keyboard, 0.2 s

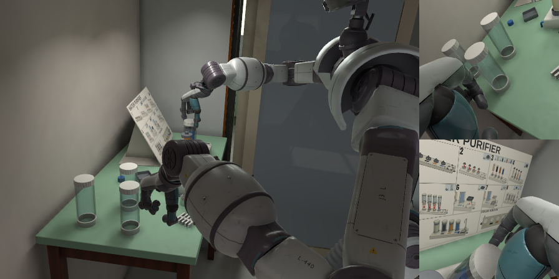R -58 464 1491, 1 100 -1, -62 1 78, 39, tips 21 17 153, 22 98 155, 9 55 80. L -106 529 809, 0 100 0, 74 0 -67, 18, tips 24 -31 133, 25 -86 136, 9 -54 93. Base. Camera 663, 2 34 94, 100 -6 0

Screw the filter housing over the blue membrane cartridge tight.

R> a1 q20 z3 index 0 -1 0
